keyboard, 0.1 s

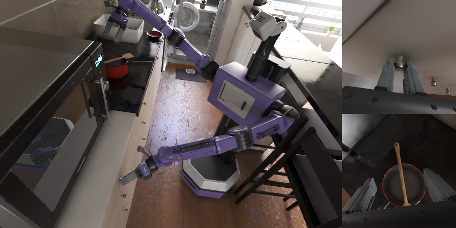R -286 439 1040, -40 82 -42, -72 0 69, 94. L -113 791 373, -82 41 -40, 4 74 67, 21. Camera 856, 8 69 72, 99 -12 0

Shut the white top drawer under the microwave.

L> a1 x21
